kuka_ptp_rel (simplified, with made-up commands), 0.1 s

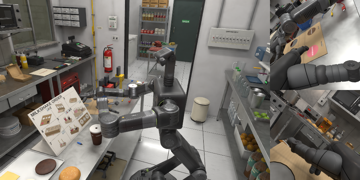R joints 45 36 -33 72 30 -33 18, 702 -319 910, 50 3 -87, 86 7 50, 0, tips 99 52 83, 20 41 116, 5 45 116, -10 39 69, -20 38 63. L joints 87 19 -93 94 85 -44 -1, 442 -98 942, 2 -7 -100, -23 97 -8, 96, tips 116 7 57, 26 -141 100, 4 -153 102, -17 -145 97, -38 -124 84. Torso joints 304. Base. Camera 221 1054 1709, 0 -91 -42, -100 -1 4

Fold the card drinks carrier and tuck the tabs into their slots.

R: PTP_REL {A1 4.52, A2 -2.86, A3 -2.55, A4 -7.65, A5 6.53, A6 -0.01, A7 -7.22}
L: PTP_REL {A1 -0.99, A2 -0.22, A3 0.37, A4 -1.53, A5 1.69, A6 -0.06, A7 -3.83}
